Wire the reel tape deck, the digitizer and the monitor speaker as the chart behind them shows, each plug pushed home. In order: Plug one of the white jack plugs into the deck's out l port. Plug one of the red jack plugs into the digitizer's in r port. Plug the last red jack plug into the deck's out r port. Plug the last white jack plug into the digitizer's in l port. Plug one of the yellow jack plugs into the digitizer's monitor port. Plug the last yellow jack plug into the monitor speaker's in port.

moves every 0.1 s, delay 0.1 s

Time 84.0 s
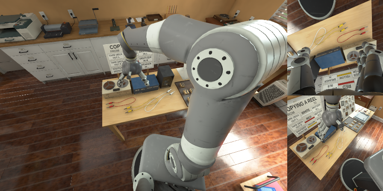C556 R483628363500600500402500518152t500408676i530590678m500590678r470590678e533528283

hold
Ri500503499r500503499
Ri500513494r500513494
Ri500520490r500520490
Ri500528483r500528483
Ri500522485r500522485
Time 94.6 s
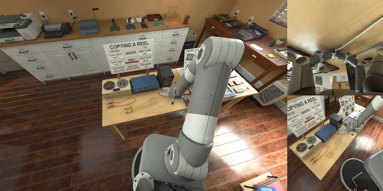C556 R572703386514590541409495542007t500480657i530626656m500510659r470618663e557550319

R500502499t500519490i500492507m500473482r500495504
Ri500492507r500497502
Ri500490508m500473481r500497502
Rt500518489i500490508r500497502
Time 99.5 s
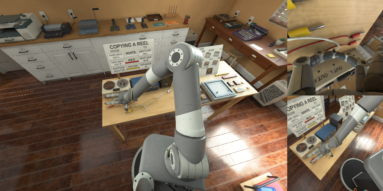C556 R447696370449580532414454478006t500481658i530623659m500510660r470626655e537561330

R497496511
R498498509
R499499506
R499499505
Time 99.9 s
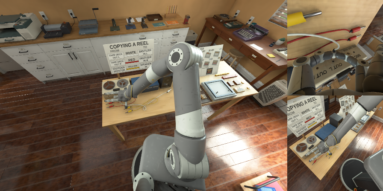C556 R446694374449580531414453478006t500481658i530623659m500510660r470626655e537560330

R499500505
R499500505
R499500505
R498500507
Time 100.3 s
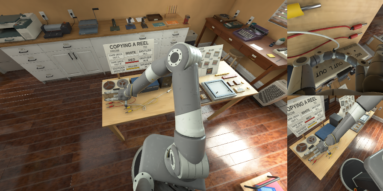C556 R445694376448580531414453478006t500481658i530623659m500510661r470626655e536560330

R498500509499501500500
R498499512500502500500
R498499515500502500500
R497499518
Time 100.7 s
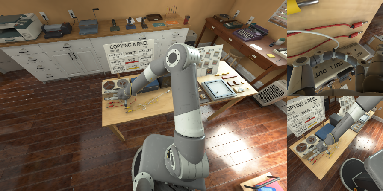C556 R445694378449580531414453481006t500481658i530623659m500510660r470626655e534561331

R497499519
R497500518
R496500519
R497500515
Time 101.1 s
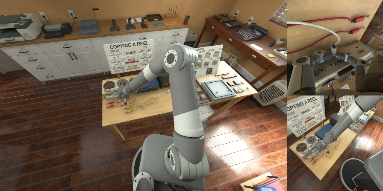C556 R444694382449580531414453481005t500481658i530623659m500510660r470626655e533561331

hold
hold
hold
R500500504t500509495i500501499m500485491
R500500502t500500499i500499500m500499500
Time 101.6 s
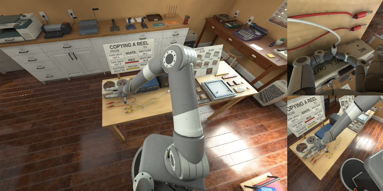C556 R444694384449580531414453481005t500482657i530623659m500510660r470626655e532562331

Rt500498500i500500501m500501500
R500501501501500500500t500497500m500503500
R501503495503501503500t500496500m500504500
R503504487506502505500t500492501i500501499m500511500
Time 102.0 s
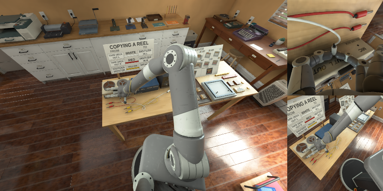C556 R444694384449580532414453481008t500480657i530623659m500511660r470626655e532562331

R505503484507502506500i500505496m500511500r500499501e535520515
R504502483507502507500t500498500m500509499e536524516
R503502484508503508500t500502500m500502499
R503501485507503507500m500499500
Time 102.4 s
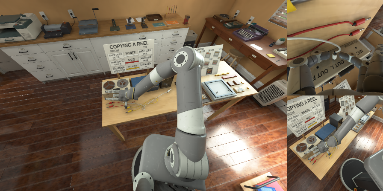C556 R445695377444572541417448479025t500474657i530623659m500522660r470625656e546569336

R502501491504501504500i500501499r500500501
R500501497502500502500
hold
hold
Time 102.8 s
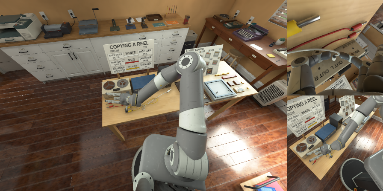C556 R446696374441565547420444477022t500476657i530624657m500522660r470626656e552576339

R501499499t500503501m500496500
R501499499t500504501m500495500
Rt500504500m500495500
Rt500504500m500495500
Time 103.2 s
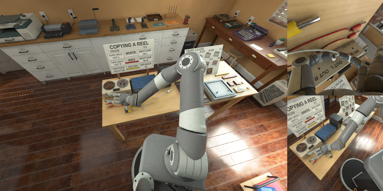C556 R446696373440565547420444477017t500478658i530625657m500519660r470625657e552576339

Rt500504500m500495500
Rm500495500
Rt500504500m500494500
R501500501t500504499m500494499
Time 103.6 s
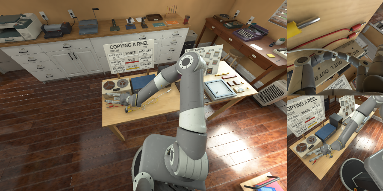C556 R446696373440565547420444477009t500482658i530625657m500515661r470625657e552576339

R500500503t500504499m500494499
R500500506t500500499m500498499
R500500508t500503498i500497502m500494497r500498501
R499499510t500503498i500495504m500494497r500496503
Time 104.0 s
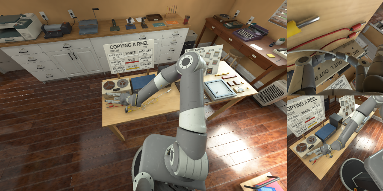C556 R446696374440565547420444477003t500485658i530625657m500511660r470625657e552576340

R498499511t500504498i500493506m500493497r500496504
R498498513i500494505r500498501
R498498514t500504499i500493505m500493498r500500499
R498499512t500504498i500494504m500492497r500498501
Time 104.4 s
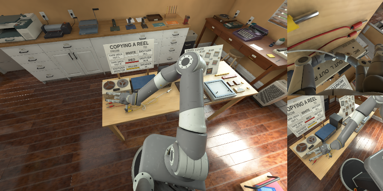C556 R445695376441566547420444477001t500485657i530618662m500510658r470618663e552576340

R498499510t500505498i500494504r500493505
R499498510i500496503m500491496
R499498509t500506498i500496503m500490496r500493505
Ri500496502r500495503
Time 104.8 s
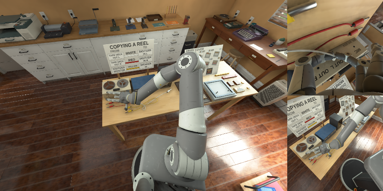C556 R445695377440566546420444477000t500486656i530611667m500509658r470613666e551576340

Rt500506497i500496502m500489495r500495503
Rt500507497i500497502
Ri500498502m500488494r500497502
Rt500508496i500497502m500487493r500497502
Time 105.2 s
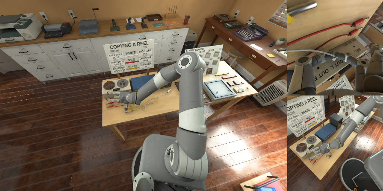C556 R445695377441566546420444478000t500486656i530607670m500509658r470607670e551576340

Ri500496502r500496502
Rm500486493r500496502
Ri500498501
R499498507t500501503i500505497m500496502r500505497
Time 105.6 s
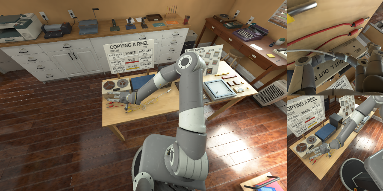C556 R445696377441566546420444478000t500486656i530603672m500509658r470603672e551576340

R500498505t500483514i500514491m500517513r500514491
R501498503t500471517i500519487m500529515r500516489
R502498503t500466515i500517487m500537515r500514490
R504495495r500510493
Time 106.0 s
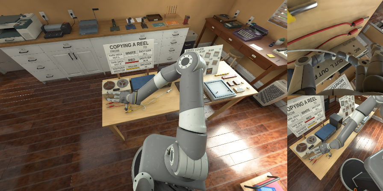C556 R445695378441565547420444477023t500475667i530614665m500522669r470613665e551576339

R508488489500499499500t500488502i500505496m500512503r500506495
R508482484501496496500r500504497e500473484
R504477482502491492500t500500499e489461475
R496478481503485487500r500504496e472454469
